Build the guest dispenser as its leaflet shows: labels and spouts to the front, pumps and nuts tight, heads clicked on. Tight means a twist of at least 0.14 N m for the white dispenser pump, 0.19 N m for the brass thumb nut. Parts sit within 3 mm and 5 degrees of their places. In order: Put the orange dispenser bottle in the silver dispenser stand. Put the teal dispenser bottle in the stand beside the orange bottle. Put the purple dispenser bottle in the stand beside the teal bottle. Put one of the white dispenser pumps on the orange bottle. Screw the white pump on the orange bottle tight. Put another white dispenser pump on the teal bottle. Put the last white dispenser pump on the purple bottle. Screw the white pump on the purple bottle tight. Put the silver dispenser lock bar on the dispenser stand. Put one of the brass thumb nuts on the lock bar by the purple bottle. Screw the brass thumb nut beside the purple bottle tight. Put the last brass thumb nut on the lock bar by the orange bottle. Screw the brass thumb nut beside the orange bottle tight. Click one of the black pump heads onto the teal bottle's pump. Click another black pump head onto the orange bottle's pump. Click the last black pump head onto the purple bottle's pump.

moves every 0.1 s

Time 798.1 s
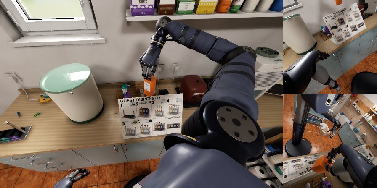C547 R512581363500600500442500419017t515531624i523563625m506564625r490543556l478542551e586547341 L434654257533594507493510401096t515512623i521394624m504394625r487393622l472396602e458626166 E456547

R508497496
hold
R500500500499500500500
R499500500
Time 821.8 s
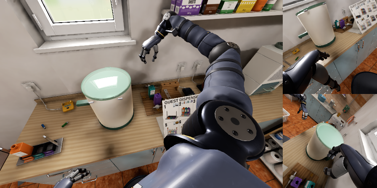C547 R511581400500600499405499470037t515521624i524573625m506573625r490541566l479539560e577546348 L435654257533594507493510401096t515512623i521394624m504394625r487393622l472396602e458626166 E456547

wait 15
R502501500
R503507502500503500500t500503500i500499500m500499500
R504516505500507500500t500508499i500497500m500497500r500500498l500500498
R507527510500512500500t500502500i500499500m500499500r500499500l501500500
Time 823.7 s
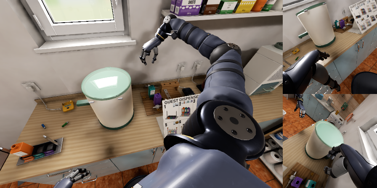C547 R512584401500600500403500475033t516524624i524572625m506572625r490541565l479539559e578547348 L435654257533594507493510401096t515512623i521394624m504394625r487393622l472396602e459626167 E456547

R509538515500517500500t499498500i500501500m500501500
R512549521500522500500r500500501l500500501
R512556524500525500500
R511559524500527500500t500499500
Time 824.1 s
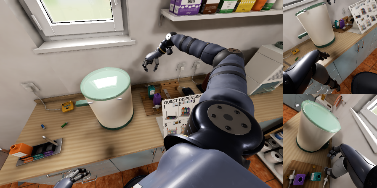C547 R516607410500600498401500511036t515522624i524573625m506573625r490540566l479539560e581551344 L434654257533594507493510401096t515512623i521394624m504394625r487393622l472396602e457626166 E456547

R509559524501528500500
R509559525502527500500
R510559525501525500500e488511506
R509554522501522500500
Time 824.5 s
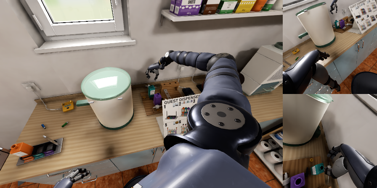C547 R521629420500600499410500544036t515522624i524573625m506573625r490540566l478539560e578556347 L434654257533594507493510401096t515512623i521394624m504394625r487393622l472396602e458626167 E456547

R507545517501518500500
R504534510501512500500
R501523505501507500500
R500512501501503499500
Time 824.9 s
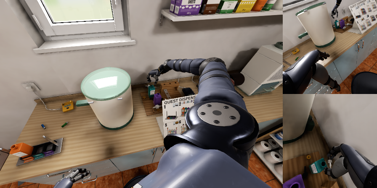C547 R523645425499600499421500561036t515522624i524573625m506573625r490540566l478539560e573562348 L434654257533594507493510401096t515512623i521394624m504394625r487393622l472396602e458626166 E456547

R500504500
hold
hold
hold
hold
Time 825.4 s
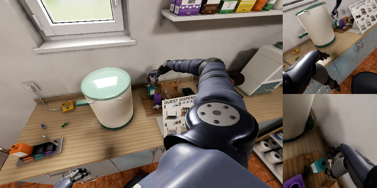C547 R523646425500600500421500562036t515522624i524573625m506573625r490540566l478539560e573562349 L434654257533594507493510401096t515512623i521394624m504394625r487393622l472396602e458626166 E456547

hold
R499506500
R499513500
R499517500
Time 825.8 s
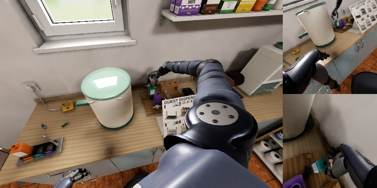C547 R522650426500600500421500562036t515522624i524573625m506573625r490540566l478539560e571564349 L434654257533594507493510401096t515512623i521394624m504394625r487393622l472396602e458626166 E456547

R499518500
R499516499
R500512499
R499506499
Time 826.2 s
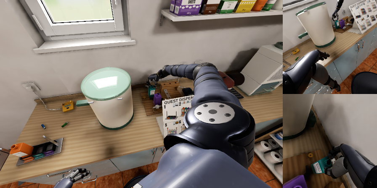C547 R522656425500600500421500562036t515522624i524573625m506573625r490540566l478539560e569568349 L434654257533594507493510401096t515512623i521394624m504394625r487393622l472396602e458626166 E456547

hold
R500500500
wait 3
Rt500508500i500492500m500492500
Rt500511500i500489500m500489500
Rt500510500i500489500m500489500
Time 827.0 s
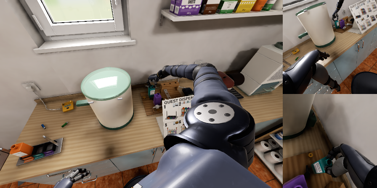C547 R522656425500600500421500562028t515526624i524568625m506568625r490540566l478539560e568568349 L434654257533594507493510401096t515512623i521394624m504394625r487393622l472396602e458626166 E456547

Rt500504499i500499499m500499499
Rt501509497i499498498m500498498r500500498l500500498
Rt502516495i499495498m500495497r500500497l501500497
Rt502514496i499493499r500500497
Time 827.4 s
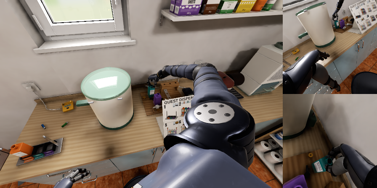C547 R522656425500600500421500562018t515532623i524565625m506564625r490540564l479539558e568568349 L434654257533594507493510401096t515512623i521394624m504394625r487393622l472396602e458626166 E456547

Rt501513496i499492498m500493497r500500497l501501497
Rt501513496i498491497m500492497r500500497
Rr500500497l500500498
Ri499492498m500492498r500500497l500500498
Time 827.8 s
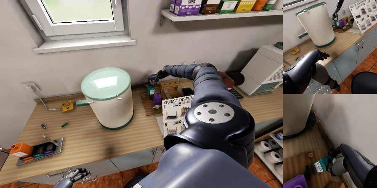C547 R522656425500600500421500562017t515532624i523564625m506564624r490540561l479540555e568568349 L434654257533594507493510401096t515512623i521394624m504394625r487393622l472396602e458626166 E456547

R500493500
R500483500t501514496r500501497l500501498
R498470500e511478498
R495459499500501501500
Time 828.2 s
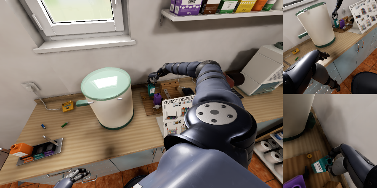C547 R522649425500600500421500562017t515532624i524564625m506563625r490541557l479541552e571563349 L434654257533594507493510401096t515512623i521394624m504394625r487393622l472396602e458626166 E456547

R491449498500502500500r499501499l500501498
R487443497499502500500
R483439497499503500500
R480439497500504500500t502515495r500502499
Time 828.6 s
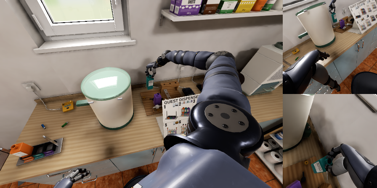C547 R517628425500600500423500564017t515531624i524563625m506563625r490542556l478542551e577554347 L434654257533594507493510401096t515512623i521394624m504394625r487393622l472396602e458626166 E456547

R477439496500504500500
R476440495499504500500e497485502 Le499500500
R474441494499505500500e493485504
R472442493499506500500e488484506
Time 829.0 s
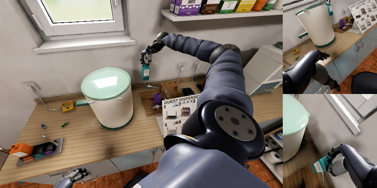C547 R506599422500600500428500570017t515532624i524564625m506563625r490543556l478542550e577547347 L434654257533594507493510401096t515512623i521394624m504394625r487393622l472396602e458626166 E456547

R471443492499506499500
R471442491500506499500
R470444490500506500500
R471447489500506501500
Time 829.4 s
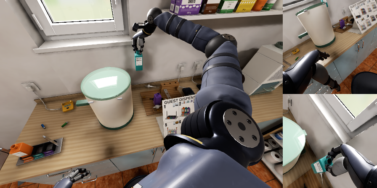C547 R493573418500600499435501576017t515532624i524564625m506563625r490543556l478542550e570540350 L434653257533594507493510401096t515512623i521394624m504394625r487393622l472396602e458626166 E456547

R474452489500505500500
R478459490500504500500
R483469492500503500500
R488479494500502500500
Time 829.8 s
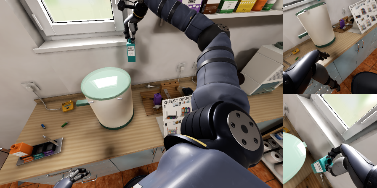C547 R484555414500600499440500580017t515532624i524564625m506563625r490543556l478542550e561533353 L434653257533594507493510401096t515512623i521394624m504394625r487393622l472396602e458626166 E456547

R493488496e494491500
hold
R500499500
hold
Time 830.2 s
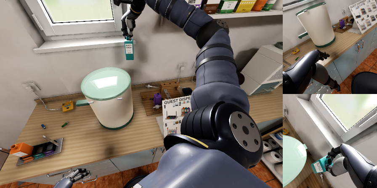C547 R482553413500600499441500581017t515532624i524564625m506563625r490543556l478542550e560531353 L434654257533594507493510401096t515512623i521394624m504394625r487393622l472396602e458626166 E456547

hold
B500500503
B500500510
B500500521
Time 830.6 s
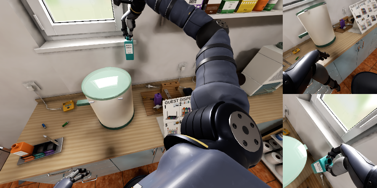C547 R482553413500600499441500581017t515532624i524564625m506563625r490543556l478542550e560531352 L434654257533594507493510401096t515512623i521394624m504394625r487393622l472396602e458626166 E456547

R498499499 B500500533
L499500499 B500500543
B500500552
R498500499 B500500559
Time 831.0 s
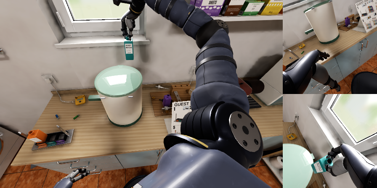C547 R482553413500600499441500581017t515532624i524564625m506563625r490543556l478542550e559531352 L434654257533594507493510401096t515512623i521394624m504394625r487393622l472396602e458626166 E456547

L499500499 B500500566
R499499499 B500500571
R499499499 L500500499 B500500575
B500500578
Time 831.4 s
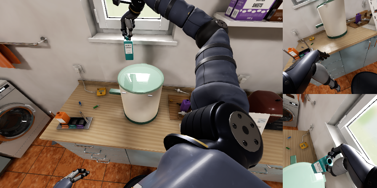C547 R481553413500600499441501581017t515532624i524564625m506563625r490543556l478542550e559531353 L434654257533594507493510401096t515512623i521394624m504394625r487393622l472396602e458626166 E456547

B500500579
B500500577
B500500574
B500500570
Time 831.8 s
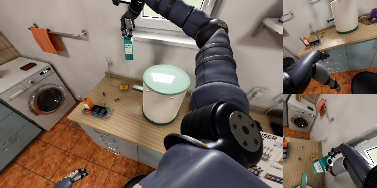C547 R481553413500600499441501581017t515532624i524564625m506563625r490543556l478542550e559531353 L434654257533594507493510401096t515512623i521394624m504394625r487393622l472396602e458626166 E456547

B500500564
B500500557
B500500548
R502500500 B500500539
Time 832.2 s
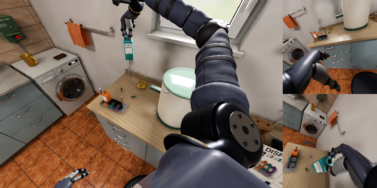C547 R481553413500600499441501581017t515532624i524564625m506563625r490543556l478542550e559531353 L434654257533594507493510401096t515512623i521394624m504394625r487393622l472396602e458626166 E456547

B500500529
L501500501 B500500518
R503499500
hold
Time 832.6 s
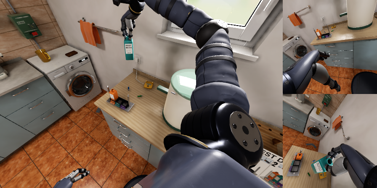C547 R482553413500600499441501581017t515532624i524564625m506563625r490543556l478542550e560531353 L434654257533594507493510401096t515512623i521394624m504394625r487393622l472396602e458626166 E456547

hold
R500500500
hold
hold
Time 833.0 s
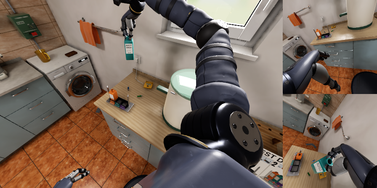C547 R482553413500600499441500581017t515532624i524564625m506563625r490543556l478542550e560531353 L434654257533594507493510401096t515512623i521394624m504394625r487393622l472396602e458626166 E456547

R496508498500502500500t503514496m499492497
R492518497500504500500
R487528496500507500500
R481536495500509500500
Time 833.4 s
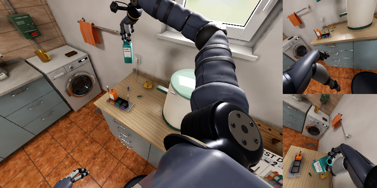C547 R478560412500600499446500584017t516531624i524564625m506563625r490543556l478542550e559533353 L434654257533594507493510401096t515512623i521394624m504394625r487393622l472396602e458626166 E456547

R476546493500511500500
R473552492500513500500e483509506
R472555491499514500500e478509506
R471556491500513501500t500515496m500494497e472511507
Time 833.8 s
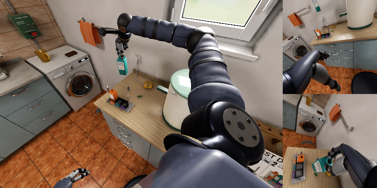C547 R467582409500600498463501593017t516531624i524564625m505562625r490543556l478542550e552537356 L434654257533594507493510401096t515512623i521394624m504394625r487393622l472396602e458626166 E456547

R472556491500513501500
R474553491500513501500
R477546492500511500500
R481538492500509500500
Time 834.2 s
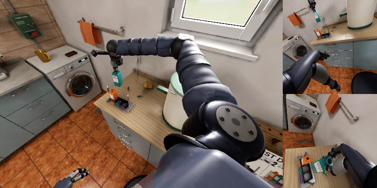C547 R456605405499600498480501598017t515532624i524564625m506563625r490543556l478542550e538544358 L434654257533594507493510401096t515512623i521394624m504394625r487393622l472396602e458626166 E456547

R486529494500506500500e480509500
R492520496500503500500
R497509498
hold
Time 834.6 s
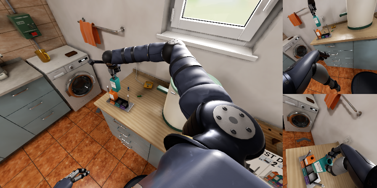C547 R452614403499600498486502599017t515532624i524564625m506563625r490543556l478542550e532548358 L434654257533594507493510401096t515512623i521394624m504394625r487393622l472396602e458626166 E456547

R500499500
hold
hold
hold
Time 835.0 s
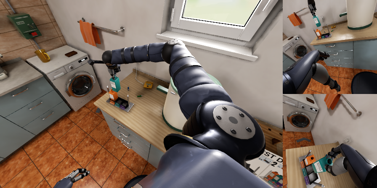C547 R451614403499600498486501599017t515532624i524564625m506563625r490543556l478542550e532548358 L434654257533594507493510401096t515512623i521394624m504394625r487393622l472396602e458626166 E456547

hold
R500507500501502500500
R500514499501503500500
R500521499500502500500
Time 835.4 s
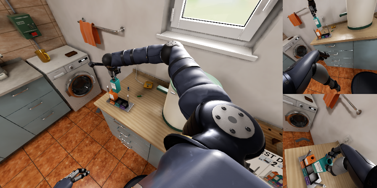C547 R451619403499600499489501599017t515532624i524564625m506563625r490543556l478542550e531549358 L434654257533594507493510401096t515512623i521394624m504394625r487393622l472396602e458626166 E456547

R499525500
R499531499
R500534499e492515499
R501536500e493515498
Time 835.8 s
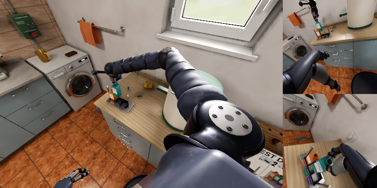C547 R451630403499600499489501599017t515532624i524564625m506563625r490543556l478542550e528555357 L434654257533594507493510401096t515512623i521394624m504394625r487393622l472396602e458626166 E456547

R500536500e492515497
R500535500
R500534500
R500529499
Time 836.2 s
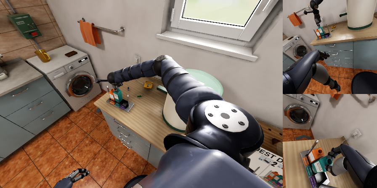C547 R451648403499600499489501599017t515532624i524564625m506563625r490543556l478542550e524563356 L434654257533594507493510401096t515512623i521394624m504394625r487393622l472396602e458626166 E456547

R500523499
R500517500
R500513500
R500506500
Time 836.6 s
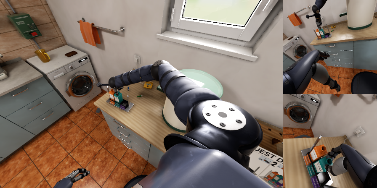C547 R451655403499600499489501599017t515532624i524564625m506563625r490543556l478542550e522568354 L434654257533594507493510401096t515512623i521394624m504394625r487393622l472396602e458626166 E456547

hold
R500501499
hold
R500501500t500511496i499494498m500495498
Rt500504499i500498499m500498499
Rt500499500i500501500m500501500
Rt500498500i500502500m500502500
Rt500497500i500503500m500503500
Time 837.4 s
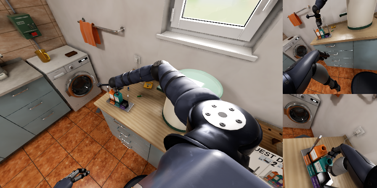C547 R451655404499600499489501599021t515530624i524565625m505565625r490543556l478542550e522568355 L434654257533594507493510401096t515512623i521394624m504394625r487393622l472396602e458626166 E456547

Rt500496500i500504500m500504500
Rt500489500i500509500m500509500r500498504l500498504
Rt500488500i499510500l500499503
Rt500489500i499509500r500498507l501498505
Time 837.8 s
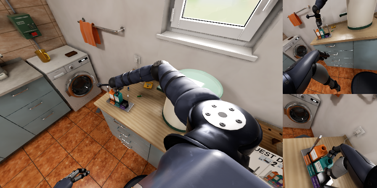C547 R451655403499600499489501599040t515519624i524575625m505573625r490541559l478540554e522568355 L434654257533594507493510401096t515512623i521394624m504394625r487393622l472396602e458626166 E456547

Rt500497501m501503501r500500504
Rt500502500m501502501r500500504l500500502
Ri500501501m501502501r500500502l500500502
Ri501497501r500500502l501499502
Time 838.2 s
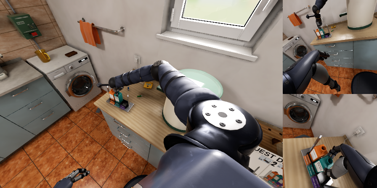C547 R451655403499600499489501599042t515519624i523578625m506574625r490541564l478539557e522568355 L434654257533594507493510401096t515512623i521394624m504394625r487393622l472396602e458626166 E456547

Rt500501500i501495500r500500502l501499503
Ri500495500
R500499500i500496500r500499501
R500489500i500498500
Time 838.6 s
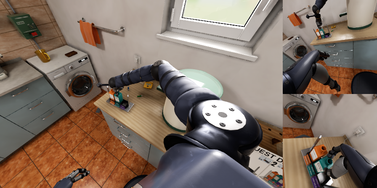C547 R451655403499600499489501599039t515520624i524573626m507575625r490541566l479539559e522568355 L434654257533594507493510401096t515512623i521394624m504394625r487393622l472396602e458626166 E456547

R501475501500499500500i500500499m500500501e508483505
R506461502500494500500i500501500m500498500e518474508
R511451503499489500500
R516442503499484499500
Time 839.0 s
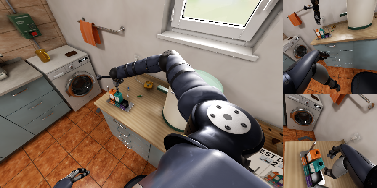C547 R455636404499600499478501597039t515520624i524573625m507574626r490540566l479539560e530558357 L434654257533594507493510401096t515512623i521394624m504394625r487393622l472396602e458626166 E456547

R519436503499481499500
R521434502500480500500e543469499 Le501500500
R522433501500479500500e543471495
R521434499500479499500e538477493
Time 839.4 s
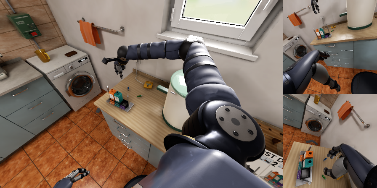C547 R464607405500600499449501586039t515520624i524573626m507574626r490540566l479539560e549545357 L434653257533594507493510401096t515512623i521394624m504394625r487393622l472396602e458626166 E456547

R521436499500480500500e533482492
R518444499500483500500
R516454500499486500500
R511467500499490500500
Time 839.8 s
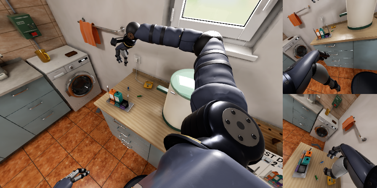C547 R471584405500600499430500571039t515520624i524573626m507574626r490540566l479539560e560539354 L434654257533594507493510401096t515512623i521394624m504394625r487393622l472396602e458626166 E456547

R507478501500494500500
R503489501
hold
hold
hold
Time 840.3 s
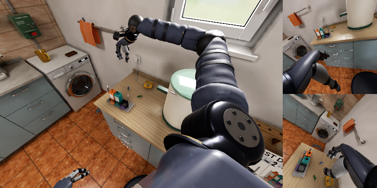C547 R473580405500600500428500569039t515520624i524573626m507574626r490540566l479539560e562539353 L434654257533594507493510401096t515512623i521394624m504394625r487393622l472396602e458626166 E456547

B500500498
B500500492
B500500482
R501500500 B500500471
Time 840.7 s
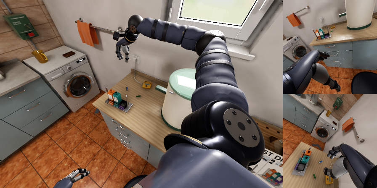C547 R473580405500600500428501569039t515520624i524573626m507574626r490540566l479539560e563539353 L434654257533594507493510401096t515512623i521394624m504394625r487393622l472396602e458626166 E456547

R503500500 B500500462
B500500454
L501500501 B500500446
R501500500 B500500439
